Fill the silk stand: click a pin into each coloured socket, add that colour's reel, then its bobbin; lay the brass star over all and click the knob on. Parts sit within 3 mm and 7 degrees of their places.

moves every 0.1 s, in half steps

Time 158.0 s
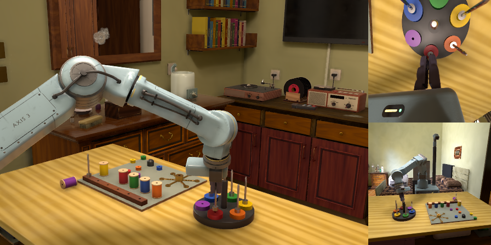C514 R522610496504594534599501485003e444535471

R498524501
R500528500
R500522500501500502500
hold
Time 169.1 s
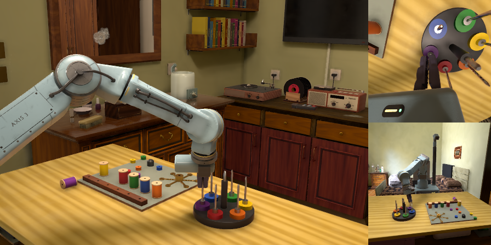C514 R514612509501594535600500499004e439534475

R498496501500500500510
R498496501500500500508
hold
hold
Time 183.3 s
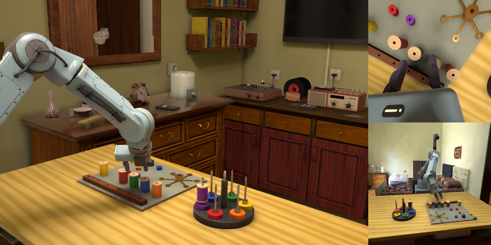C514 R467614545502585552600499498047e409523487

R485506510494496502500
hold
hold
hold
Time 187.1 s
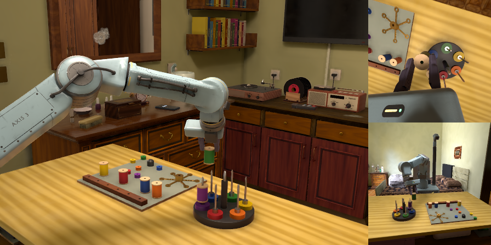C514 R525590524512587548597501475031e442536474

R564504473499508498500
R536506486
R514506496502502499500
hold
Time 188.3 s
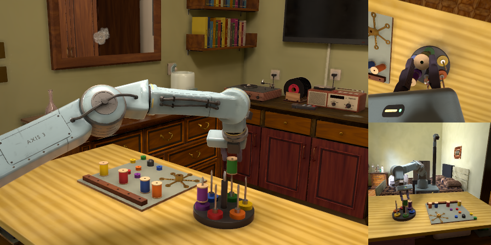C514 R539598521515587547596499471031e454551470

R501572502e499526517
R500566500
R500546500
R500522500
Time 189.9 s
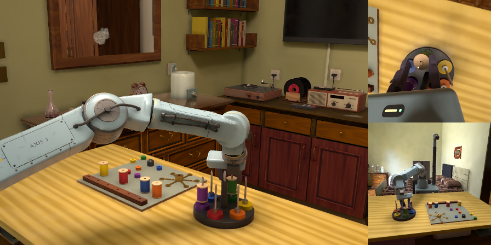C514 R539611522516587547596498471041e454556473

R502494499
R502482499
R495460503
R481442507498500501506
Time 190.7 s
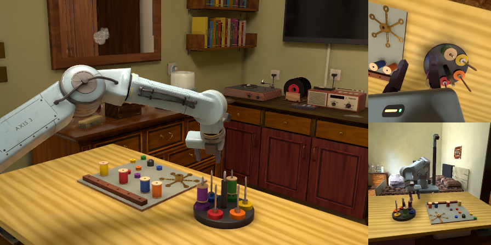C514 R521600528514589544596499472047e441541479

R401518538494500502500
R399520539494500502500
R401520538494500502500
R401520538495500503500
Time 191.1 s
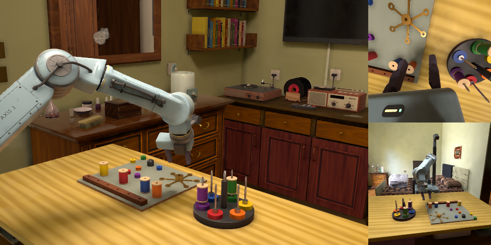C514 R499604537513590541596499472047e424532487

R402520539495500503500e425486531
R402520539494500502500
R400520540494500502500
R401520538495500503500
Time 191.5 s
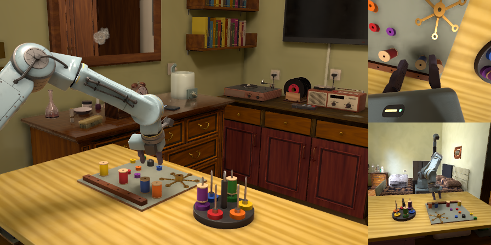C514 R477609545511592537596499472047e407529493

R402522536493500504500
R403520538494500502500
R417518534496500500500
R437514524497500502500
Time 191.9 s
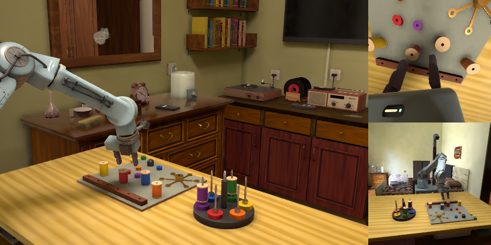C514 R460613552510594533596499472047e393529496

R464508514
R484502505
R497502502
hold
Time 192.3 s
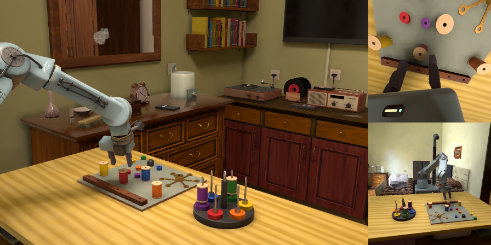C514 R455614553510594533596500472047e389529497

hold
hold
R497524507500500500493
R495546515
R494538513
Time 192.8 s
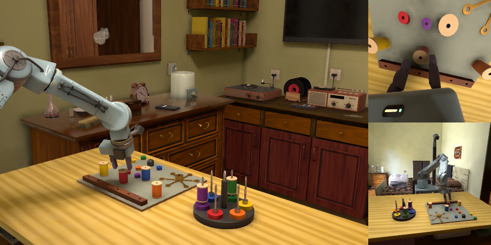C514 R454619555509594532596500472040e390532499

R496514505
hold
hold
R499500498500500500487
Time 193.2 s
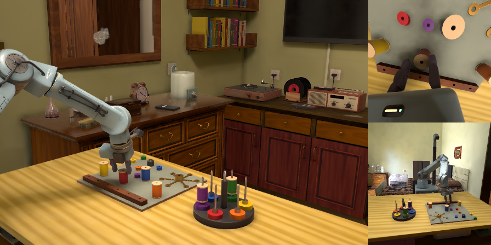C514 R454621556510594532596500472040e390533500

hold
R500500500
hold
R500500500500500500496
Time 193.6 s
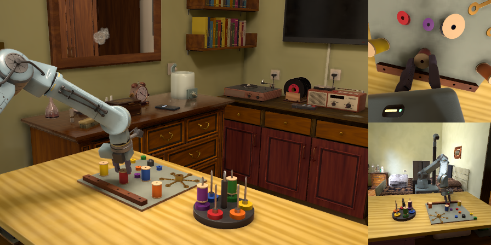C514 R454621556510594532596500472029e390533500

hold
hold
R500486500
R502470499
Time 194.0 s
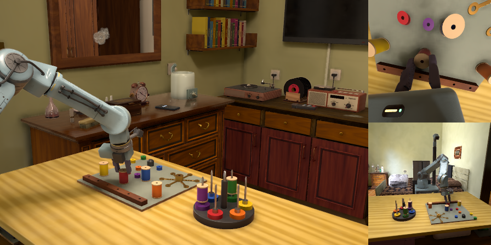C514 R454620556510594532596500472029e390533499

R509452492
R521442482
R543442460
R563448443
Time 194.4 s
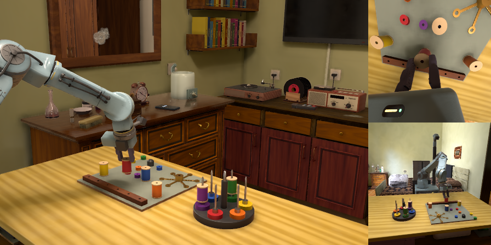C514 R457610553510594533596500472029e391527495

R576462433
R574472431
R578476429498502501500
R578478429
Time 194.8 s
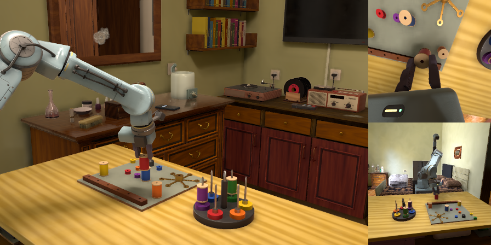C514 R475601537510594533596500472029e402522488

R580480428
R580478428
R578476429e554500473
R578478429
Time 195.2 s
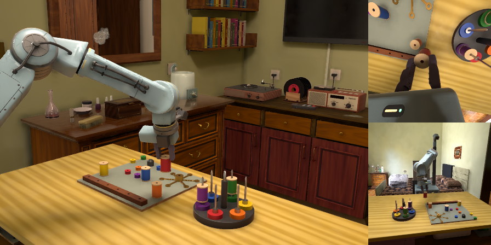C514 R492596521510594532596500471029e415520482

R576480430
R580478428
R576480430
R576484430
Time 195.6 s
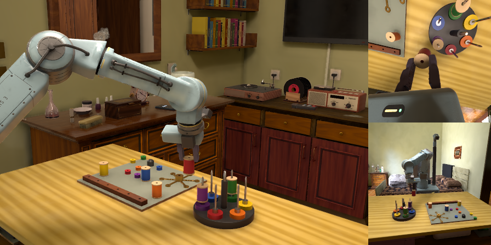C514 R509592506510594533596500471029e427522474

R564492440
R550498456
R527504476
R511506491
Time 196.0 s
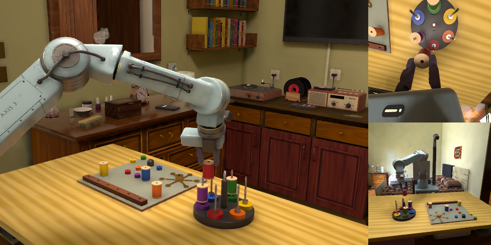C514 R520591496510594533596500471029e436525469

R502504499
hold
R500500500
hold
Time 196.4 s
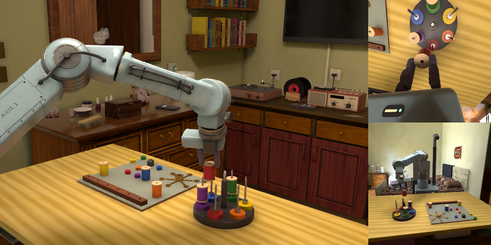C514 R520591496510594533596500471029e437525469

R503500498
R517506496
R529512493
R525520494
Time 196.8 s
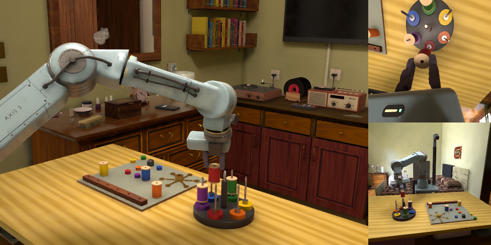C514 R525593494510594532596500471029e440528468

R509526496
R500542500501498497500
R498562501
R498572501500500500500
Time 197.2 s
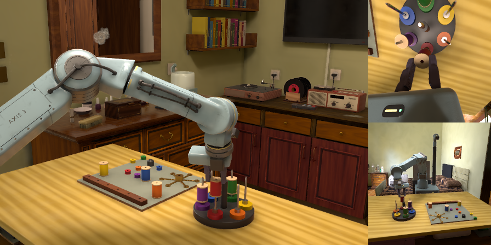C514 R525604495510594533596499472029e442531469

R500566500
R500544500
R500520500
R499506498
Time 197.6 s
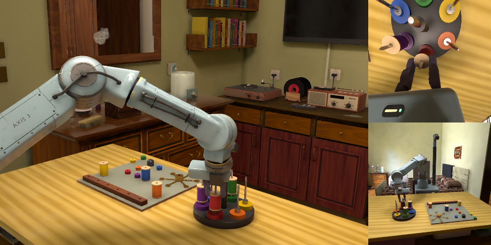C514 R525612495510594533596499472029e444535471

hold
hold
R500500500500500500512
hold
hold
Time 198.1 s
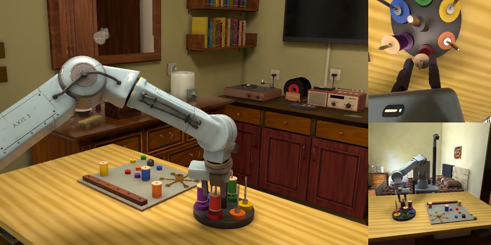C514 R525612494511594533596499472040e444535471

hold
hold
hold
R503492501
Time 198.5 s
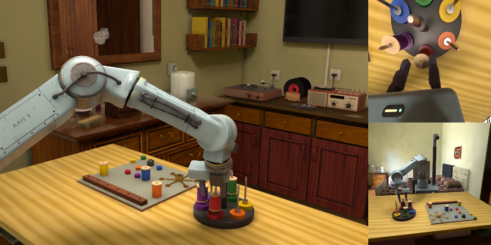C514 R525612495511594533596499472041e444535471

R504480500
R498456504
R483440514500500500506
R455448538
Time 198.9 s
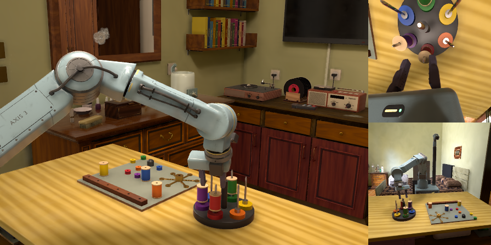C514 R524604496511594533596499472044e441531470

R432472558e437470535
R420496568498500501500
R417512570
R417522567
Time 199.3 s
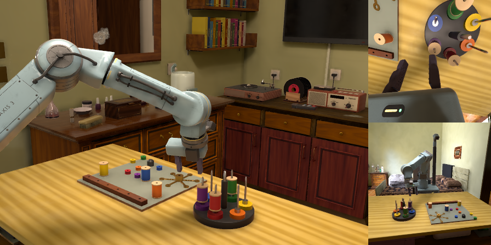C514 R510601507510594532596500472047e428526478

R417524567
R419528566
R424536563
R440542551
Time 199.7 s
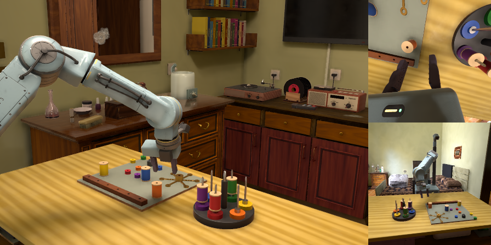C514 R490608523510594532596500472047e415525485

R459540533
R481528515
R493516504
hold
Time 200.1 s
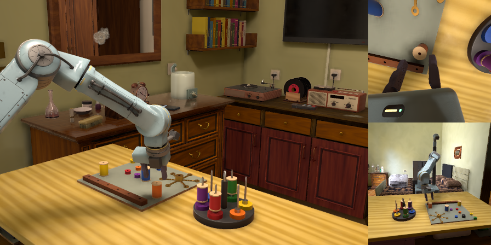C514 R484614528510594532596500472047e412527489

hold
hold
R499522510500500500493
R496542519
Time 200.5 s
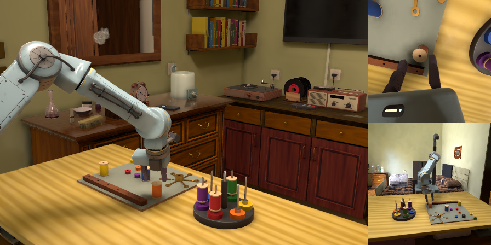C514 R484618529510594532596500472044e412528489

R495536515
R494514506
hold
hold
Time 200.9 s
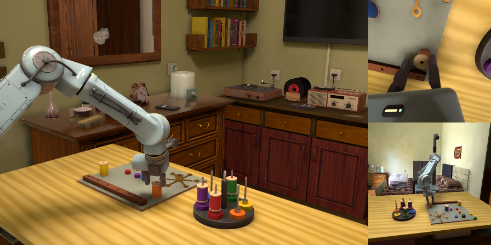C514 R483621531510594532596500472040e413531491

R500500500501500502486
hold
hold
hold
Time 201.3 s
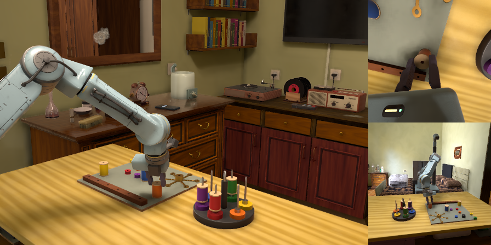C514 R483621531509594532596501472029e413531491

hold
R500500500500500500496
hold
hold
R500486500
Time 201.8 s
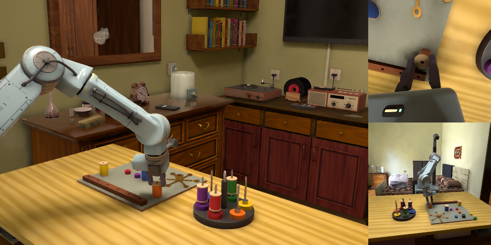C514 R483621531509594532596501472029e413531491

R500470500
R500446500
R503428498
R519412488
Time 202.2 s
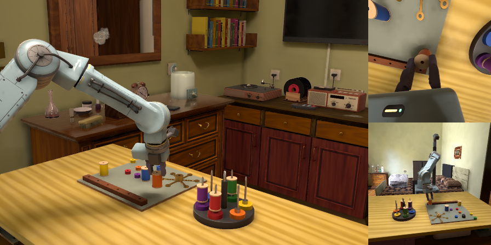C514 R484610530509594533596500472029e411526488

R538410473
R563430457
R581454445
R591476442
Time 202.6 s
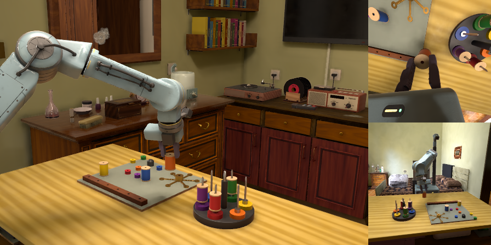C514 R496595522509594532596501472029e418522481

R593484438
R593486438
R593488438
R594490440
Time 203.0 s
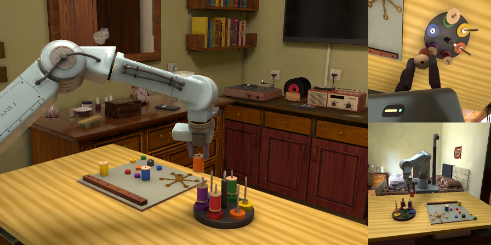C514 R516591509509594533596501472029e434527474

R590492440
R578498448
R561506458
R534508478
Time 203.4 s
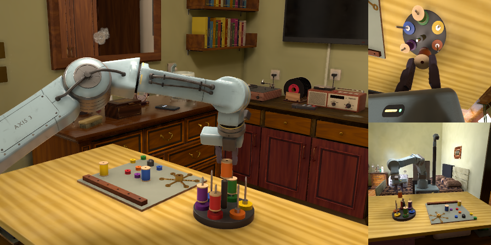C514 R534591497509594533596501472029e449536466

R512506492
hold
R502502499
hold
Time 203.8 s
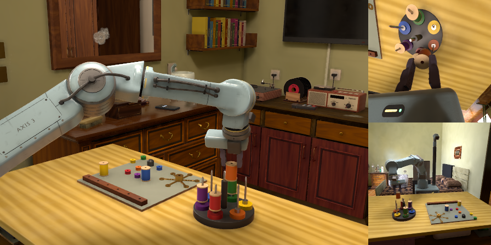C514 R535591496509594533596500472029e451538465

R500500500
R503502501
R517506496
R531512492
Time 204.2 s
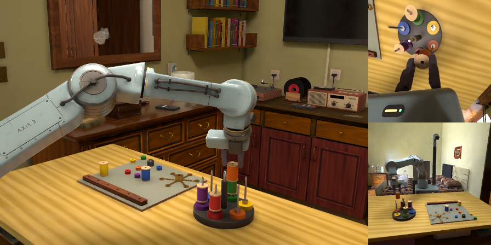C514 R537592496510594533596500472029e452539464

R525518494
R509526499
R501542502499498498500
R501562502
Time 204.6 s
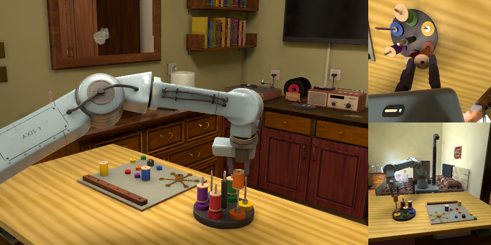C514 R540598495510594533596500472029e455544464

R501570502500500500500e502526518
R498566501
R500548500
R500520500
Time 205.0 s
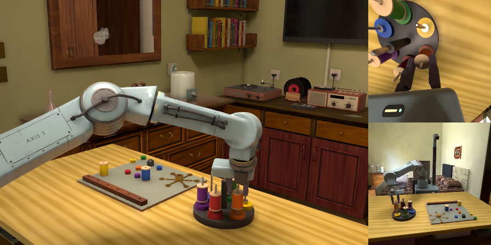C514 R540611496510594532596500472029e456549467

R500506500
hold
hold
R500502500500500500512
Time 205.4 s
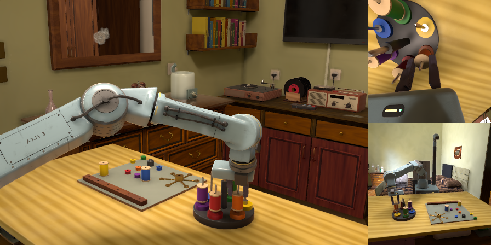C514 R540612496510594533596500472029e456549467

hold
hold
hold
hold
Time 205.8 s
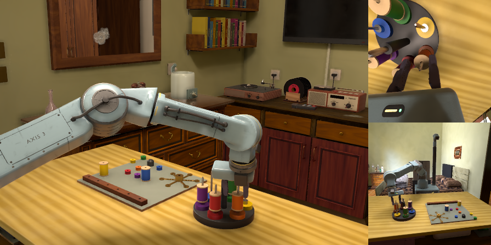C514 R540612496510594533596500472041e456549467

hold
R502492499
R504478500
R504454500
R498434501
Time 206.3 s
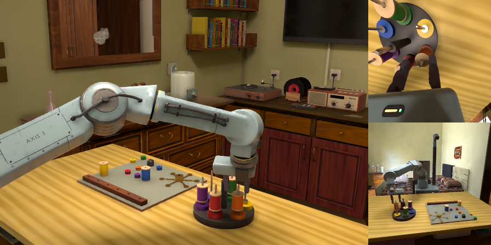C514 R541607496510594533596500472041e456548466

R484422515
R465424534500500500506
R443454556
R429492567
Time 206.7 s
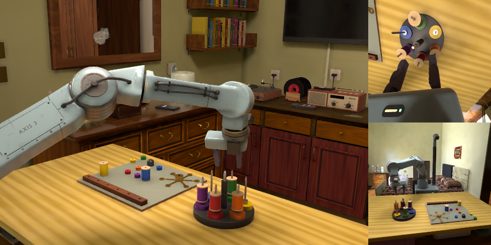C514 R533593502510594533596500472047e449539468

R424516575
R423524573
R423526573
R423528573
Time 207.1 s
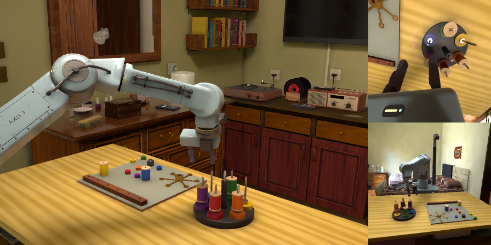C514 R519597516510594533596500472047e435534479

R424528575
R425528572e439502546
R423528573
R422528574
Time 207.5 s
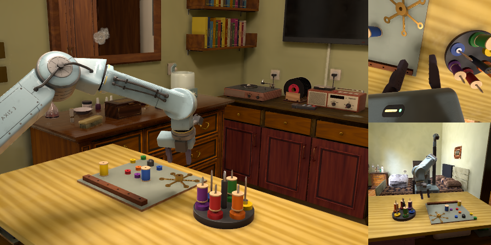C514 R500604534509594532596500472047e422534489

R425528572
R423528573
R425528572
R427526571
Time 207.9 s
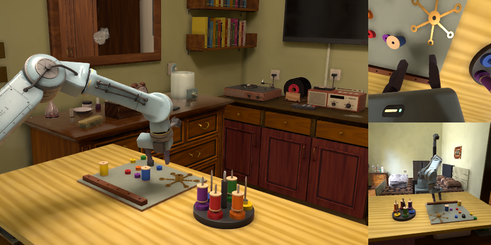C514 R483610550509594532596500472047e411536496

R436522560
R451518546
R472510527502500499500
R489504512
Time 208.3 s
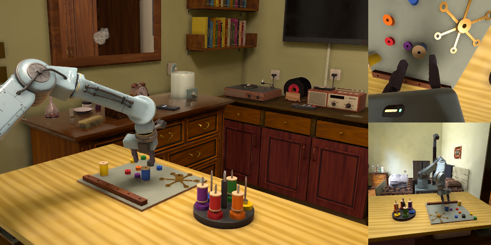C514 R473614560510594532596500472047e404540500

R497502502
hold
hold
hold
R502524511500500500493
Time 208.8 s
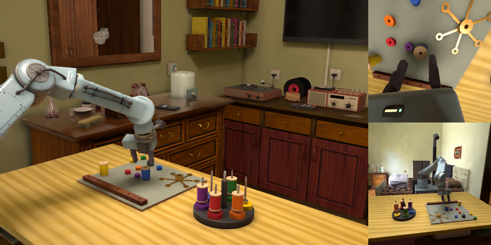C514 R472614560510594532596500472047e403540501

R500546519
R498538515
R496512505
hold
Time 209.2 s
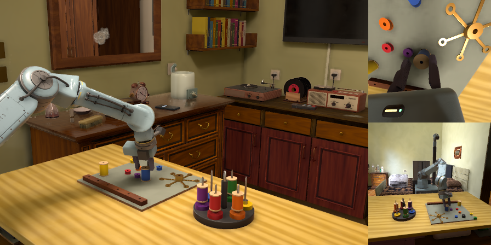C514 R472620563510594532596500472040e404544503

R498502501
hold
R500500500500500500487
hold
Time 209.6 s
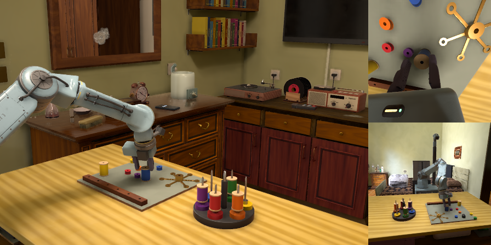C514 R472621563510594532596500472039e404544503

hold
hold
R500500500500500500494
hold
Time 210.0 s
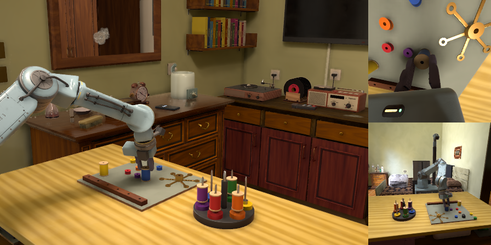C514 R472621563510594532596500472030e404544503

hold
R500486500
R505472497500502500500
R526464478500504500500
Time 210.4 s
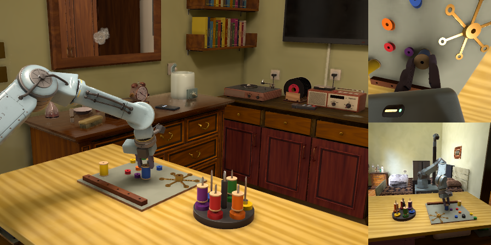C514 R472618563510594532596500471030e404543502

R550466456500508500500
R572464438501512502500
R578458433500514500500
R582458431498514501500
